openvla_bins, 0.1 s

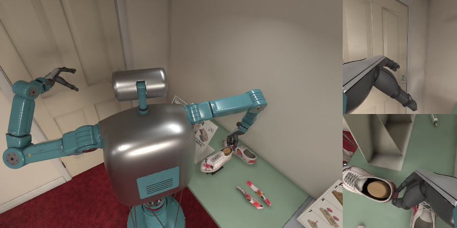R 395 224 1181, -17 97 -16, -43 8 90, 11, tips 14 29 124, 15 65 126, 7 44 69. L -491 -174 914, 60 11 79, 32 87 -37, 96, tips 15 12 123, 21 -106 124, 4 -106 125. Base. Camera 1038, 2 -76 -65

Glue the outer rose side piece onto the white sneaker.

130 127 129 128 128 128 31 128 128 128 128 128 128 128 128 129 128 128 128 128 128 128 255 128 128 128 128 128 128 128 128 128 128 128 128
